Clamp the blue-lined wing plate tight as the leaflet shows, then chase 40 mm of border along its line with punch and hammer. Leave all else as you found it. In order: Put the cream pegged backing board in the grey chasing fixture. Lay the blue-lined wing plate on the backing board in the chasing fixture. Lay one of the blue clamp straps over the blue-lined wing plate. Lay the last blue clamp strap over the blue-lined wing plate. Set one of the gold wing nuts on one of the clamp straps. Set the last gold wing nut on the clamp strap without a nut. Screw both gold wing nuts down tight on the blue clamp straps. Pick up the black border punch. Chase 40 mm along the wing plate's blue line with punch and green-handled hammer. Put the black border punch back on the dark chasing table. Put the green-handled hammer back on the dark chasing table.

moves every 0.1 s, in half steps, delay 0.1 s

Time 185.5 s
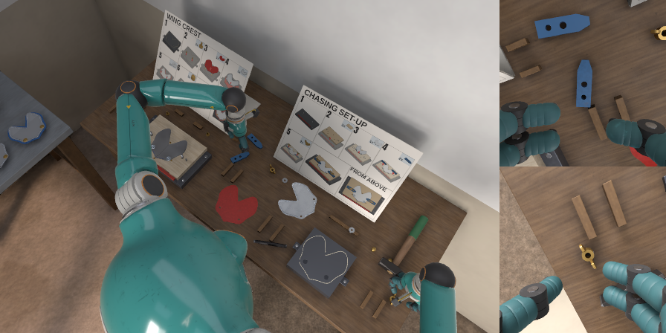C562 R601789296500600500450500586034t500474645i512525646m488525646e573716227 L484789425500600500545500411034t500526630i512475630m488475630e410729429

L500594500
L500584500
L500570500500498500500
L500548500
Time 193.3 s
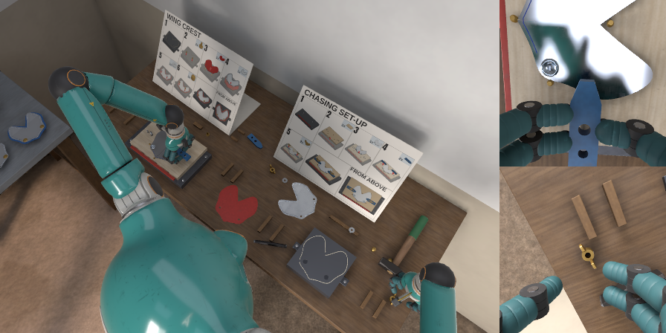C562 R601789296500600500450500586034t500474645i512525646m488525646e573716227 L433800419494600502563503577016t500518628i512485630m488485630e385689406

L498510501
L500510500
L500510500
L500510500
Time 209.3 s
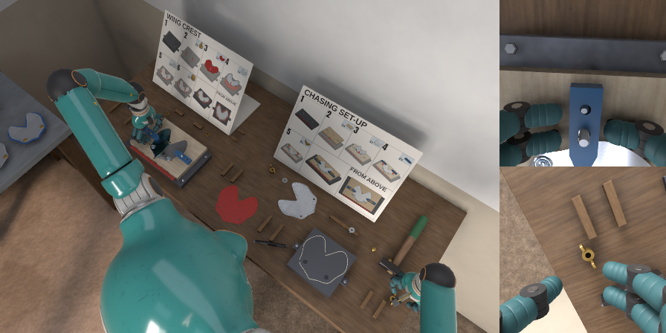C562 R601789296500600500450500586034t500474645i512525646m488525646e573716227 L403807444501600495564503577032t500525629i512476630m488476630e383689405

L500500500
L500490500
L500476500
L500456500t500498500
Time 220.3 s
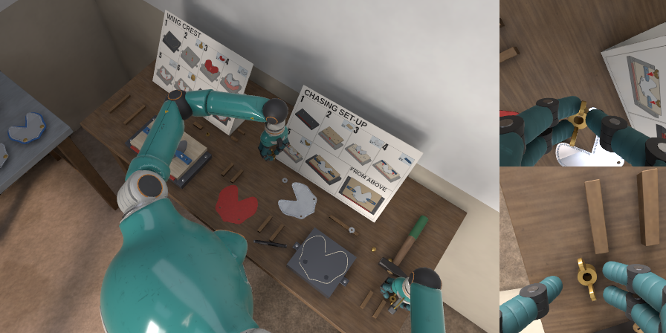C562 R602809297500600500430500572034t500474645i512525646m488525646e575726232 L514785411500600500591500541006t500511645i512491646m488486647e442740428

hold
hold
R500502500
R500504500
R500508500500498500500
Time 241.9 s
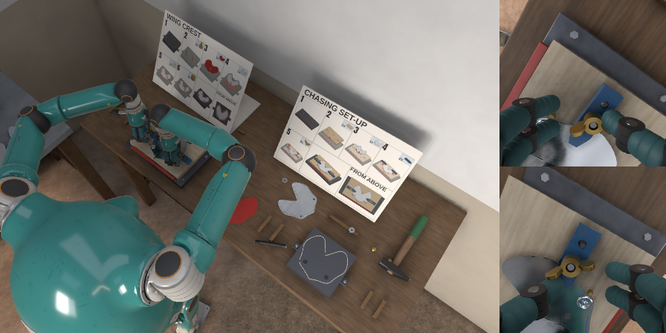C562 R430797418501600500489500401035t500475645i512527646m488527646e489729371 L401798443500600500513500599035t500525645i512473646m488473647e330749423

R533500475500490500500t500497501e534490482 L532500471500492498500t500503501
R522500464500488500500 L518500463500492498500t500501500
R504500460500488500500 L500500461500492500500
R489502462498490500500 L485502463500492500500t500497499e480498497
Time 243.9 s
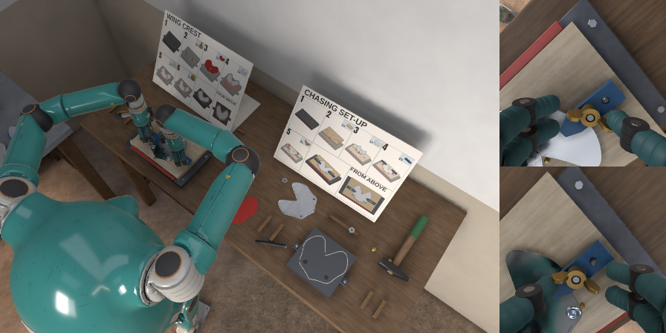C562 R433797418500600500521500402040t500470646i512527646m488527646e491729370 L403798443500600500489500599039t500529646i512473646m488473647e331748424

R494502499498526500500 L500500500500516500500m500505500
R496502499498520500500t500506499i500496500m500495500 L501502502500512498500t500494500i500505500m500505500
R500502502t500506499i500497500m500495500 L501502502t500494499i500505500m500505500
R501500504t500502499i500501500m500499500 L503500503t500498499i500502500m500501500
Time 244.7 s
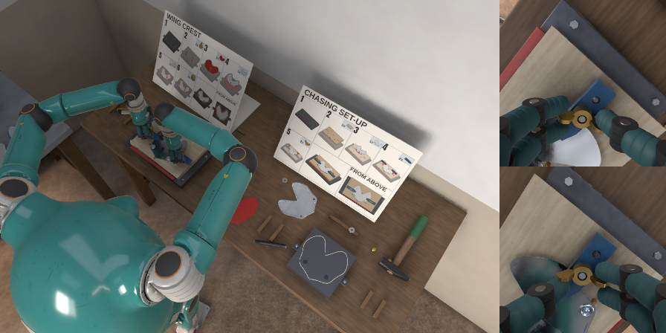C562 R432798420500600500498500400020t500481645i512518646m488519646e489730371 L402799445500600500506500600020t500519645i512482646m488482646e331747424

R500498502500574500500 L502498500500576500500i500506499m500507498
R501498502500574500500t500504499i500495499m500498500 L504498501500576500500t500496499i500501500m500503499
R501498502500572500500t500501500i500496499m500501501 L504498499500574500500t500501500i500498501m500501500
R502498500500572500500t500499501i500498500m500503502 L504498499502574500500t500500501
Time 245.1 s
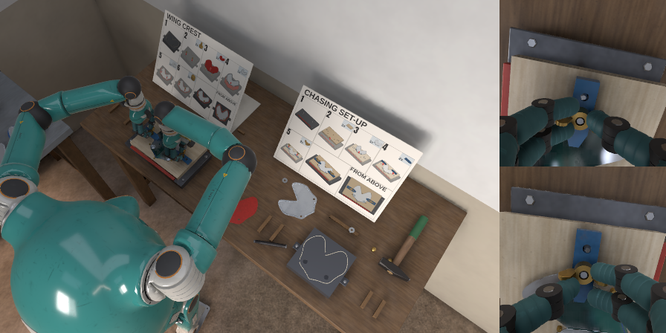C562 R432798421500600500446500416007t500489643i512515645m488511643e488729372 L402799446500600500557500582007t500512643i512489644m488486645e331745424

R502500500500572500500t500498501i500499500m500503502e500496500 L504498499502574499500t500502501i500497502m500500501
R502500500500560500500t500497501m500503501 L504500499500560498500t500503501i500497502
R502500500500546500500t500497501i500501500 L502500499500546500500m500499500
R502500500500538500500t500497501m500502501 L502500499500540500500t500503501
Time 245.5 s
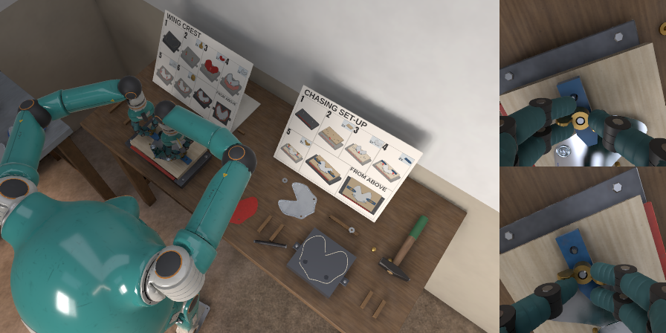C562 R432797421500600500412500452010t500487644i512514646m488514645e488729372 L403798446500600500590500544011t500513644i512486646m488485646e331744425

R504500501500538500500t500497501m500502501 L504500499500538500500t500503501i500499500m500498500
R504500501500538500500i500502501 L502500499500538500500
R504500501500538500500 L502500499500538500500i500499500
R504500501500540500500t500496501m500501500 L502500499502538500500t500504501i500499500
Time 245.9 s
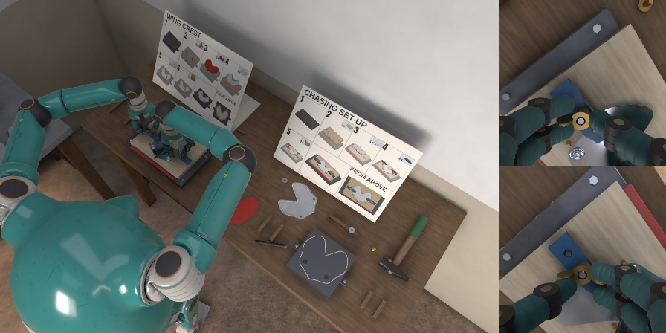C562 R433797421500600499402500478012t500486644i512514646m488516646e488729372 L403799446500600500599500517012t500514644i512485646m488485646e332743425

R504500501500540500500 L504500499502540500500m500498501
R504500501502540500500 L502500499500540500500
R504500501502538500500e502494499 L502500499500538500500
R502500500500530500500 L502500499500530500500
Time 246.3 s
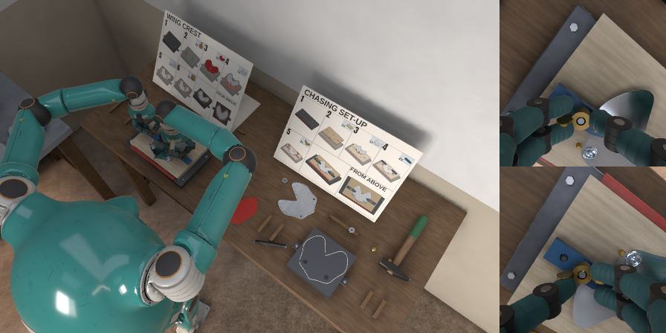C562 R433797421500600499400500506013t500486644i512514646m488517646e489730372 L403799446500600500599500490013t500514644i512484646m488486646e332742425

R502500500500520500500i500503500 L502500499500520500500
R502500500500516500500 L502500499502516500500
R502500500500518500500 L502500499502518500500
R502500500502518500500 L502500499500518500500
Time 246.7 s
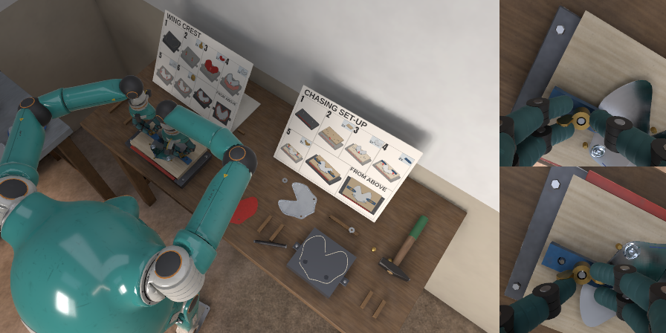C562 R433798421500600499402501520013t500486644i512514646m488517646e489729372 L404798446500600500597500475013t500514644i512484646m488486646e332742425

R502500500502518500500 L502500499500516500500
R502500500500518500500 L502500499502518499500
R502500500500518500500 L502500499502518499500
R502500500502518500500 L502500500500518500500
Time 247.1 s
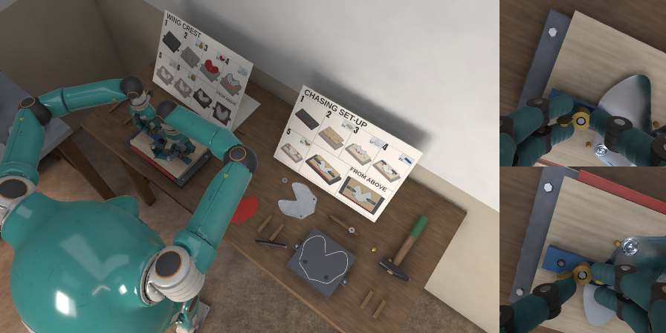C562 R433798421500600499404501529013t500486644i512515646m488517646e489729371 L404798446500600500594500466013t500514644i512484646m488485646e332742425

R502500500502518500500 L502500500500518500500
R502500500500518500500 L502500499502518499500
R502500500500518500500 L502500499502518499500
R502500500502518500500 L502500500500518500500
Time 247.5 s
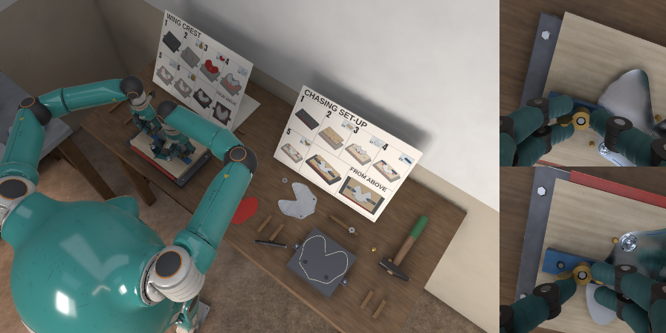C562 R433798421500600499407500538013t500486644i512515646m488517646e489730371 L404798446500600500591500458013t500514644i512484646m488485646e332741425

R502498500502518500500 L502500499500518500500
R502498500502518500500 L502500499502518499500
R502500500502520500500 L502500499502520499500
R502500500500520500500 L502500499502520499500
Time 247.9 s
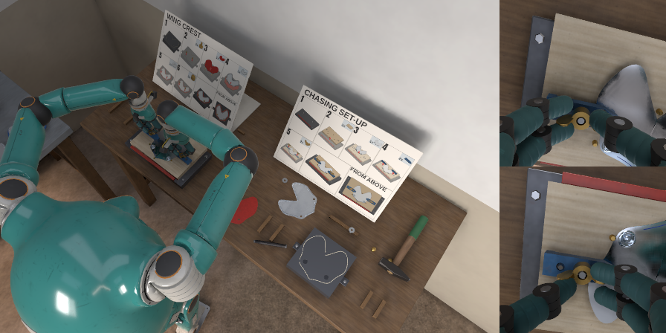C562 R434798421500600499411500545013t500486644i512515646m488517646e489730371 L404799446500600499587500450013t500514644i512484646m488485646e332741425

R500500500500494500500 L500500500500496500500
hold
hold
hold
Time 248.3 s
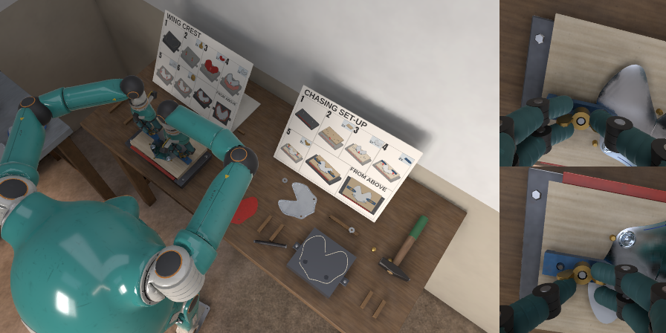C562 R434798421499600499410500544013t500486644i512515646m488517646e489730371 L404799446499600499587500451013t500515644i512484646m488485646e333741425

hold
L500500498500518500500
L500498498500532500500
L502498499500538500500
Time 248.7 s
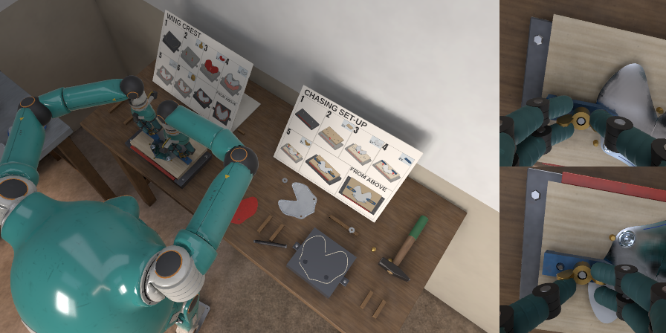C562 R434798421500600499411500545013t500486644i512515646m488517646e489730371 L404799446500600499585500447013t500515644i512484646m488485646e333741425

L502498499502540500500
R500500500500500500500 L500500500500488500500
hold
hold
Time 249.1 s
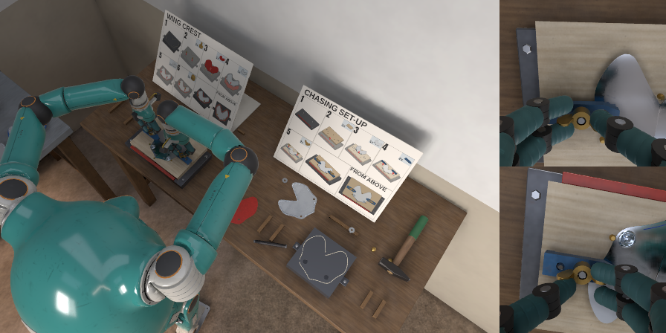C562 R434798421500600499410500544013t500486644i512515646m488517646e489730371 L404798446499600499580500440014t500515644i512484646m488485646e333741425

hold
hold
L498498501502484499500i500499500m500498500
L496494501504468499500t500504500i500497500m500496500
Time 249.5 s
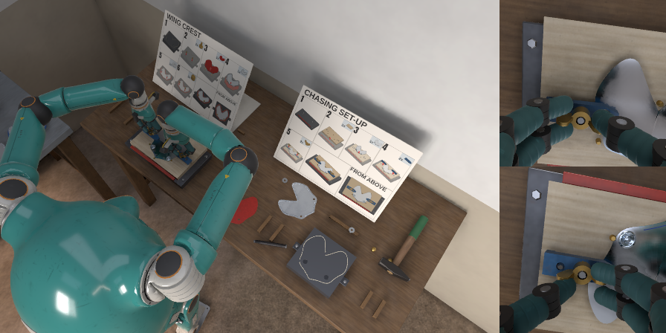C562 R434798421500600499410500544013t500486644i512515646m488517646e489730371 L404798446499600499581500442015t500516645i512484646m488485646e333741425

L498482501502476499500t500506500i500495500m500494500
L500466500t500505500i500495500
L500446500
L500436500
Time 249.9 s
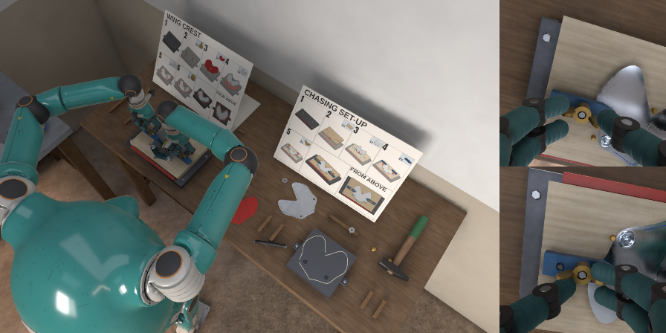C562 R434798421500600499410500544013t500486644i512515646m488517646e489730371 L404794446500600501590500455025t500522645i512480646m488480646e332739425

L500456500m500499500
hold
L500500500
hold
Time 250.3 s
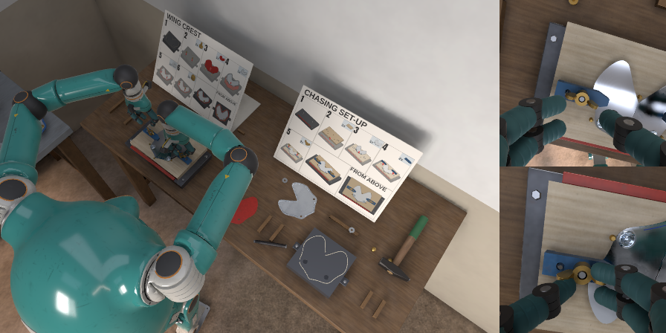C562 R434798421500600499410500544013t500486644i512515646m488517646e489730371 L404785446500600501590500455028t500523645i512478646m488478646e332735426

hold
Lt500508503i500492503m500492503
Lt500525506i500476505m500476505
Lt500540504i500461503m500461503
Lt500544497i500460498m500460498
Lt500530495i500469495m500468495
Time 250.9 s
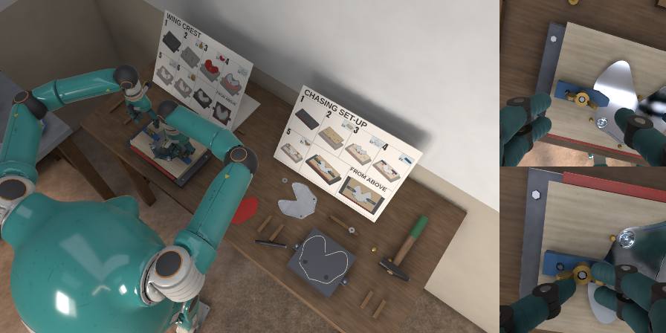C562 R434798421500600499410500544013t500486644i512515646m488517646e489730371 L404785446500600501590500455069t500544651i512458651m488458651e332735426

Lt500517495i500482496
hold
hold
R498498500502484500500i500502501 L449496491500522500500t500496500i500504500m500504500
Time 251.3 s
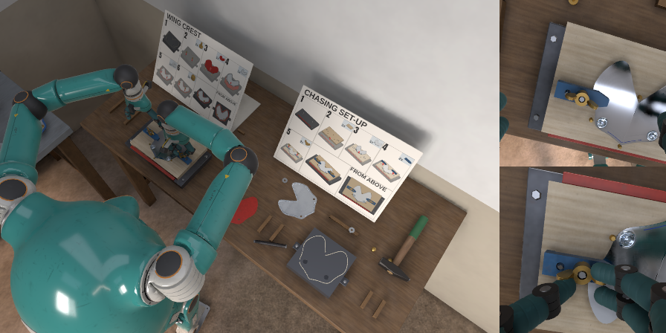C562 R434798421500600499410500544013t500486644i512515646m488517646e489730371 L404785446500600501589500455126t500574646i512427647m488427647e332735426

R498492500502470499500t500495502i500503501m500502500 L398494480500546502500t500488500i500512500m500512500
R498480501502478499500t500493502i500505501m500504500 L378492477502554500500t500488500
R498466501t500494501i500505500m500505500 L378494475500552500500t500490499i500510499m500510499
R500448500i500505500 L380494476500552502500t500493499i500510499m500511499
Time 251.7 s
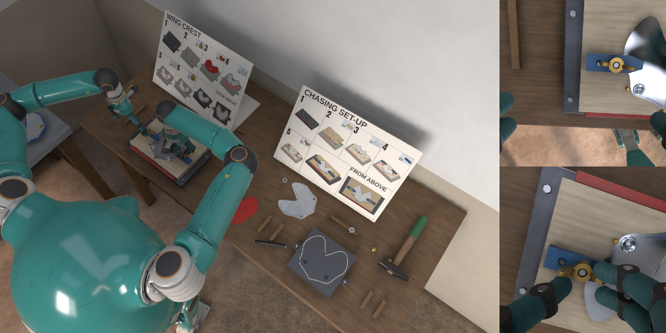C562 R433795421500600500405500530020t500481645i512517646m488518646e489729371 L386784443500600501574501433111t500565646i512437647m488437647e314732421

R499436498500496500500t500499500i500501500m500500501 L382494476500554502500t500494500i500511500m500511500
R494458492500474500500t500501500m500499500 L382494476500554502500t500495500i500512500m500512500
R491488485500450500500 L380494476500554502500t500494500i500512498m500513497
R490504481498438500500e504498499 L382494478500552502500t500493500i500512495m500512494
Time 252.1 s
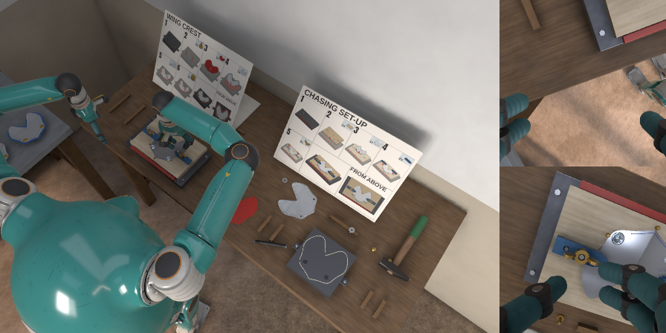C562 R433785420500600501402500521026t500478646i512521647m488521647e490723371 L360783437500600501541501409092t500557646i512448647m488449647e291723407

R492504482500436500500e502496499 L391494481500550502500t500492500i500513489m500513488
R490504481500436500500 L433496487500532502500t500491500i500513486m500512487
R490504483500438500500 Lt500491496i500511489m500511490
R490508483498438500500 L500502500t500491492i500510494m500510495
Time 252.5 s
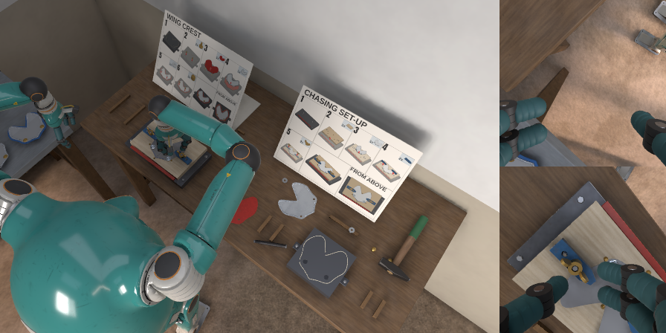C562 R431785416500600501404500474024t500479646i512520647m488520646e491723370 L338782433500600501509501400066t500549646i512465637m488466636e279709390

R490504483500436500500 Lt500490489i500509498m500509498
R490502481500436500500 Lt500488487i500506499m500506499
R490504481500436500500 Lt500489491i500506500m500506500
R490506481500436500500e502498500 Lt500492495i500504500
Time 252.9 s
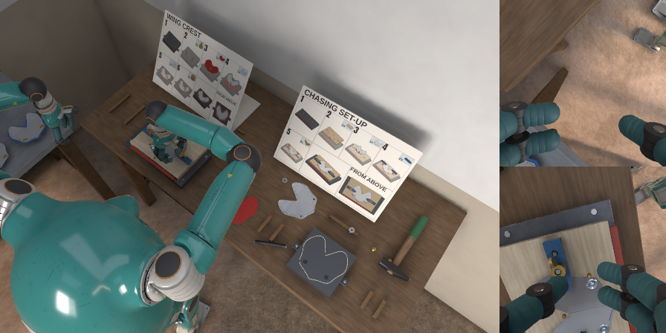C562 R429786412500600500427500432024t500479646i512520647m488520646e491725370 L338782433499600500509500400042t500535635i512476631m488476631e279709390

R490506481500436500500e502496500 Lt500494498
R490502483500438500500 Lt500495500m500501500
R490502483500438500500 Lt500496500
R490504481500436500500 Lt500496499i500502499m500502499
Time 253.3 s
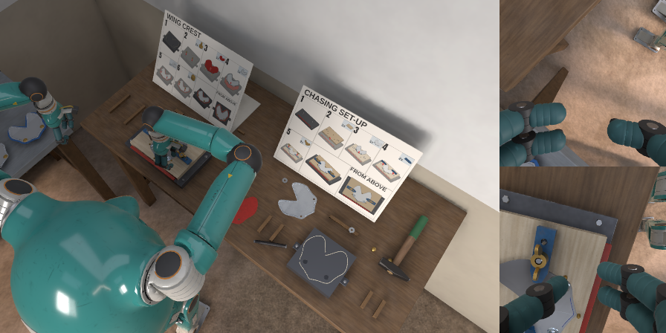C562 R426787408500600500468500405024t500479646i512520647m488520646e492725370 L338782433499600500509500400029t500526629i512480631m488480631e279709390

R490504481500440500500 Lt500497500i500500499m500500499
R495502488500464500500 Lt500498499i500502499m500502499
Lt500496499i500504499m500503499
Lt500499500i500499500m500499500
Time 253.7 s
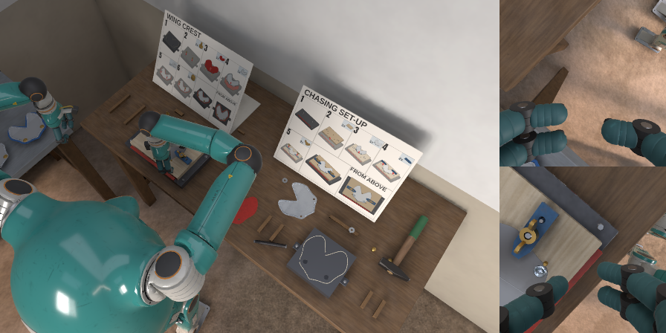C562 R425788405500600500507500400024t500479646i512520647m488520646e492726370 L338782433499600500509500400025t500523629i512481630m488481630e279709390

Li500498501
Lm500498501
B500498499
B499494497
B498490495
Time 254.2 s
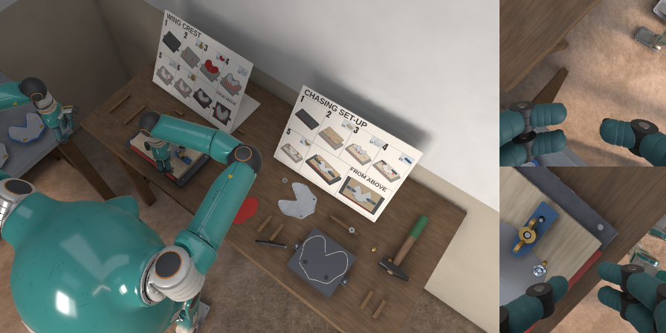C562 R425788405500600500507500400024t500479646i512520647m488520646e492726370 L338782433499600500509500400024t500521629i512480631m488480630e279709390

R502500499 B498487494
L500498498 B498483492
B497480490
B496476488
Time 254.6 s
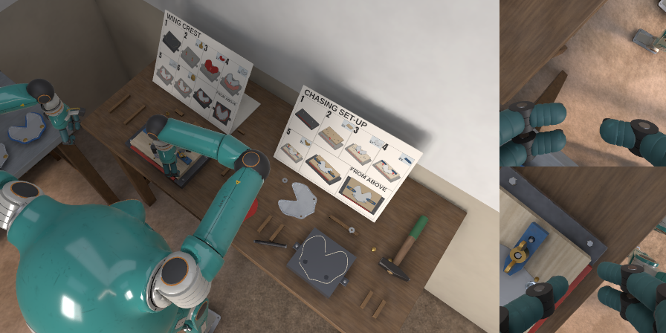C562 R431788401500600500505500400024t500479646i512520647m488520646e498726365 L345782431499600500507500400024t500521629i512480631m488480631e285709389

B496473487
B496471486
B495469485
B494466484
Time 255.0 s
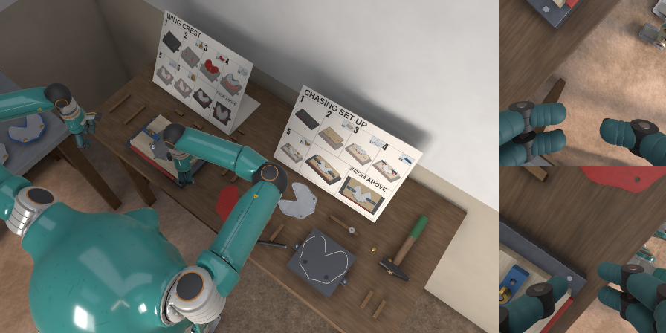C562 R445788393500600500501500400024t500479646i512520647m488520646e510726355 L360782426499600500503500400024t500521629i512480631m488480631e298709387

B494465483
B494464482
B494463482
B494462482
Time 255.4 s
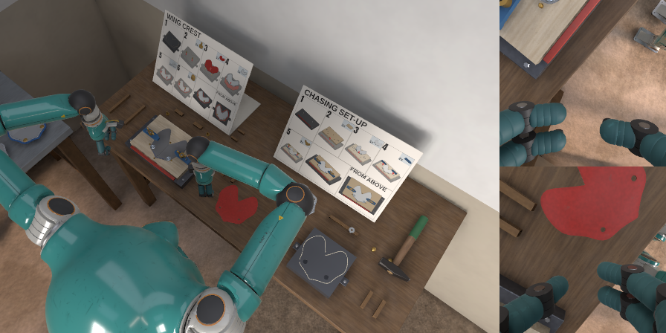C562 R462788382500600500496500400024t500479646i512520647m488520646e525726340 L379782419499600500498500400024t500521629i512480631m488480631e315709383

B494462481
B494463481
B495464482
B495465483
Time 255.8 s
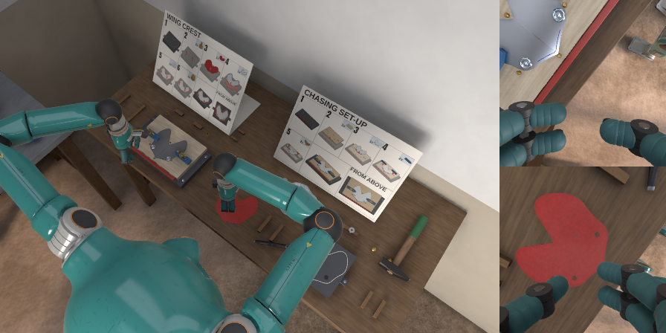C562 R480788368500600500490500400024t500479646i512520647m488520646e540726323 L399782410499600501492500400024t500521629i512480631m488480631e333709378

B495466484
B495468485
B495471486
B496474487
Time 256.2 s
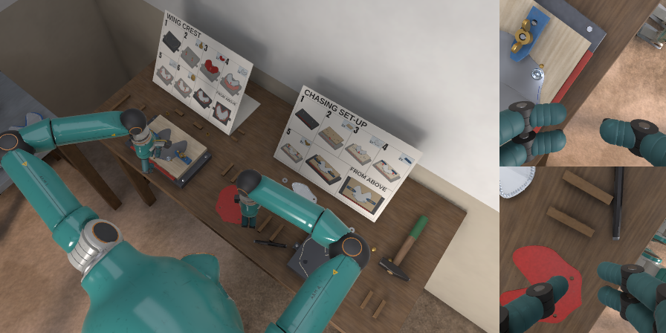C562 R496788356500600500485500401024t500479646i512520647m488520646e553726307 L417782402499600501487500401024t500521629i512480631m488480631e350709373

B496477488
B497479490
B498482492
B498487494
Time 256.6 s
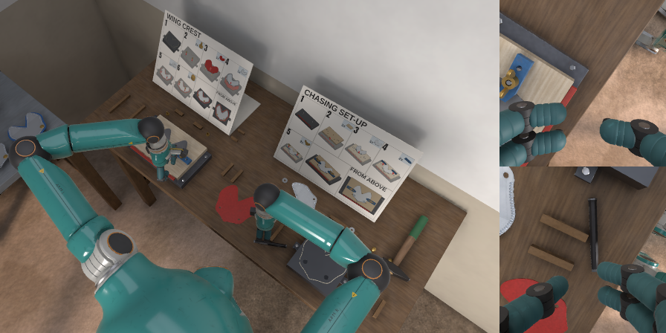C562 R506788346500600500482500402024t500479646i512520647m488520646e562726295 L429782395499600501483500401024t500521629i512480631m488480631e361709369

B498491495
B499494497
hold
hold
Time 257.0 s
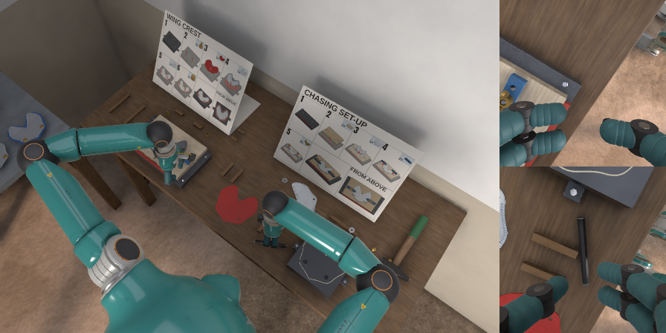C562 R510788342500600500480500402024t500479646i512520647m488520646e566726290 L434782392499600501482501402024t500521629i512480631m488480631e366709367

hold
hold
hold
R498506500
